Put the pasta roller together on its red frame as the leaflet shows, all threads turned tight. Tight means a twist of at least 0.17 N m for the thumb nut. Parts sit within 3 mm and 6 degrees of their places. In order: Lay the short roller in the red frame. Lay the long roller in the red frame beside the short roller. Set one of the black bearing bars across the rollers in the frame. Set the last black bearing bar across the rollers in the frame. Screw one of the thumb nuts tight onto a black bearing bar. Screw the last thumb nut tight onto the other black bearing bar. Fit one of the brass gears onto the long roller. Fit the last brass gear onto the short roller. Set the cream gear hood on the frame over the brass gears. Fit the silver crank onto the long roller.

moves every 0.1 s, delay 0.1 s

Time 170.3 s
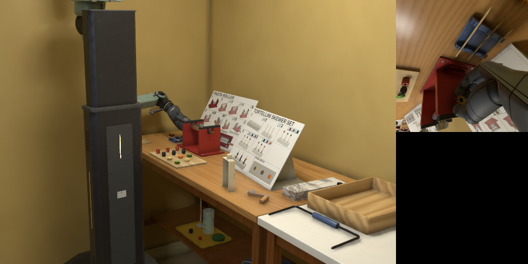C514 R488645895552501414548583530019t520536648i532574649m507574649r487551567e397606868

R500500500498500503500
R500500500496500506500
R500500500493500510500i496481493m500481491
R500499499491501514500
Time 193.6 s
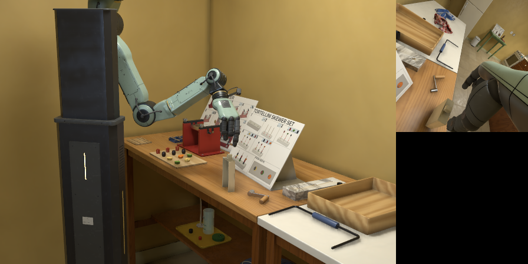C514 R534621718500600500529500404051t520507649i520603650m508552590r487548579e447604763

Rt500509500i500489500
Rt500509500i500489500
Rt500509500i501489500
Rt500510500i501489500
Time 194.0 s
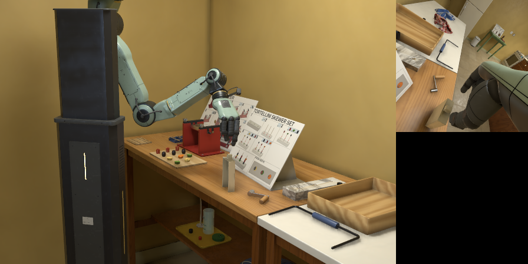C514 R534621718500600500529500404033t519519649i520589650m508552589r487548579e447604763

Rt500510500i500494500
Rt500502499i500496499
Rt501514497i502484496m500500498r500500498
Rt500502500i500499500m500500501r500500501
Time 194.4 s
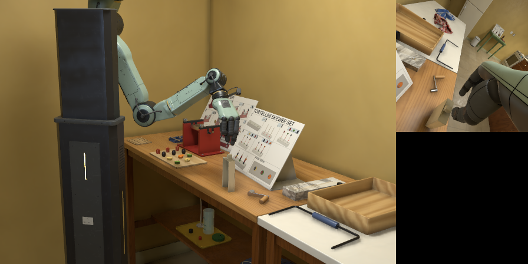C514 R534621718500600500529500404018t519529649i520580650m508552589r487548579e447604763

Rt500503500m500500501r500500501
Rt500504499i500499500m500501500r500501500
R499505501t500500501i500503500m500501500r500501500
R499512502t500499501m500499500r499500500
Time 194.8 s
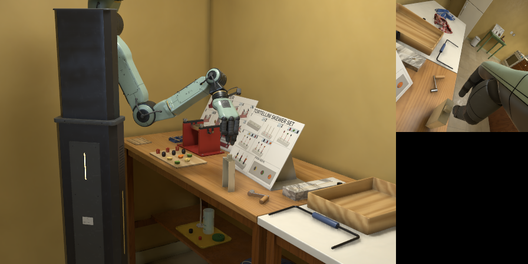C514 R534621718500600500529500404011t520534648i521576650m508552590r487548580e447604763

R499519502500500499500i499505501m500500501r500499501
R499524502t500499500
R499523502
R500518501
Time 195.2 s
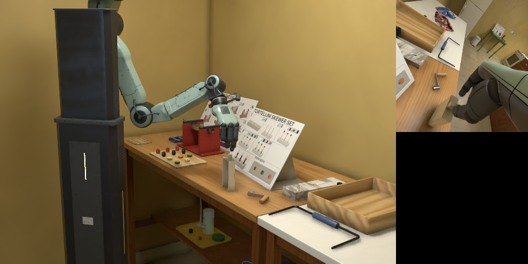C514 R534629719501600500529500404013t520534649i521579650m508553590r487548580e443606764

R500513500
R500510500
R499506500
R499502500
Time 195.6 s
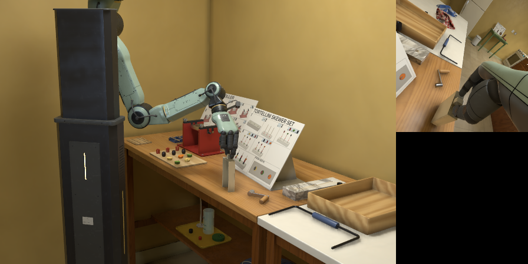C514 R534636719501600500529500404013t520534649i520579650m508553590r487548580e441607764

hold
hold
Rt500502500i500499500
Rt500505500i500496500
Rt500505500i501495500
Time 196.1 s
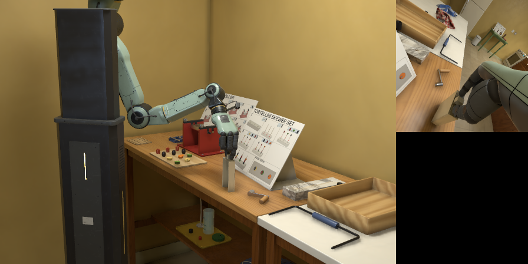C514 R534636719501600500529500404012t520535649i520579650m508553590r487548580e441607764

Rt500505500i501495500
Rt500504500i501495500
Rt500504500i500495500
Rt500504500i500495500
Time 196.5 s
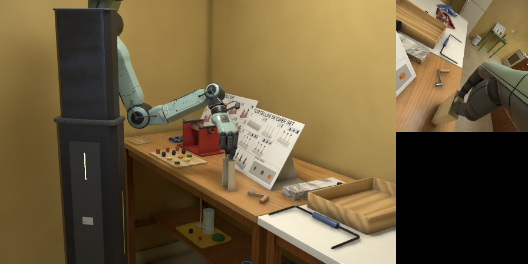C514 R534636719501600500529500404003t520540649i522573650m508553590r487548580e441607764

Rt500501499i500498499
Rt500509497i501492497m500500498r500501498
Rt502516494i503485494m500499496r500500496
Rt502520493i503481493
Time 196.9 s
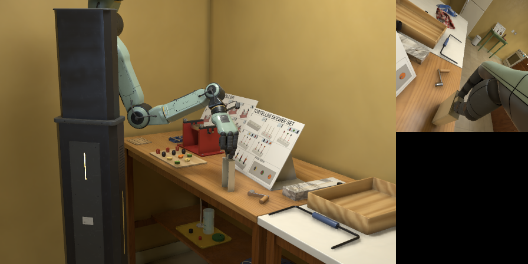C514 R534636719501600500529500404001t519542648i521570650m508553589r487549579e441607764

R500493500m500500496r500500496
R500484501m500500496r500500497
R498475510501498499500m500500496r500500497
R495471522501495498500m500500496r500500497
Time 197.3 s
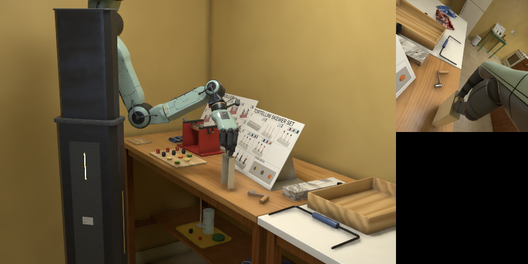C514 R534631720501600500529500404000t519543648i522570650m508553584r487548574e441606764

R491475535502492498500
R488483545503489497500m500500496r500501497
R486490551504488496500
R486493552504488496500m500500497r500501497
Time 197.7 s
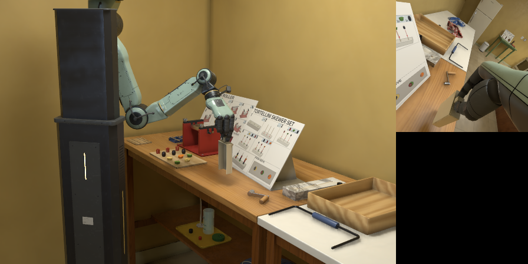C514 R530622737506600503542501409000t519543648i522570650m508553580r487549571e437608768

R486494552504488497500m500501497
R485495551504488498500
R483496551504487498500m500501498r500502499
R481497551504487498500
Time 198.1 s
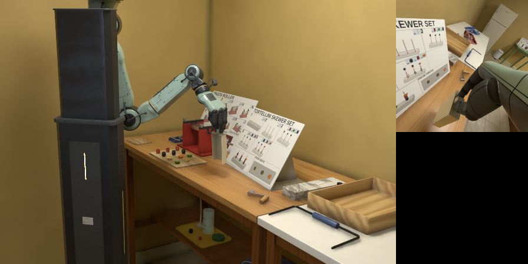C514 R524619760510599509558502419000t519543648i522570650m508554576r487550569e428611773

R479498550503487498500
R478498550503486499500
R476498549503486499500
R475499549502486500500
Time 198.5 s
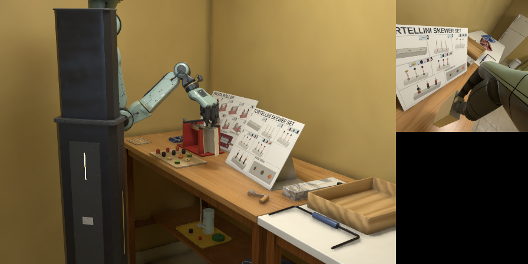C514 R515618782510598515573502432000t519543648i522570650m508554576r487552568e418612775

R475499548502486500500
R474500548502486500500
R473500547502486501500
R472500547501486501500
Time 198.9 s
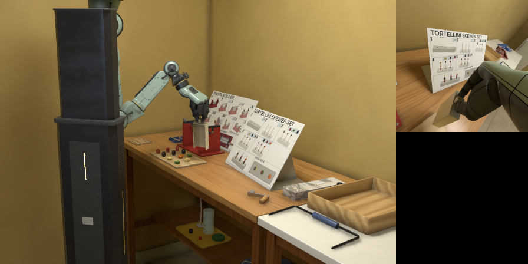C514 R503617804508598518586502449000t519543648i522570650m508554576r487552568e410613774

R473500547501486501500
R473501547501486501500
R473501548501485501500
R473501548501485501500
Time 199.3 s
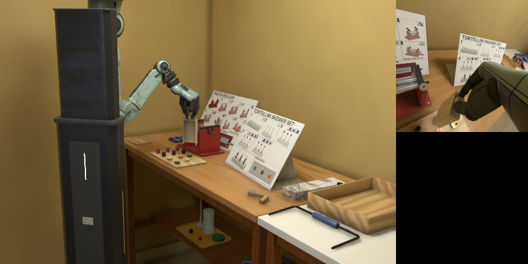C514 R491617825504598519595503468000t519543648i522570650m508554576r487552568e408613774

R474501548501485501500
R475501549501485501500
R475501549501485501500
R475501549501485501500
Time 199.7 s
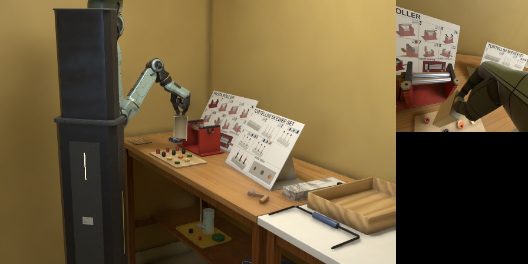C514 R480617846499598519599503490000t519543648i522570650m508554576r487552568e410613778

R475501549501485501500
R476502550501484500500
R480502551500484500500
R485502553499484500500t504518494r500500499
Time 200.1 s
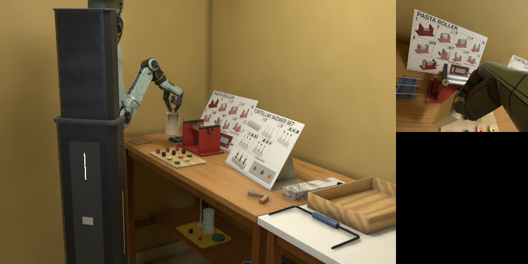C514 R471618865495598518599503510000t519543648i522570650m508554576r487552568e412612785

R495503554498483499500
R506505553497483498500
R522505545496485497500
R536506536495488495500
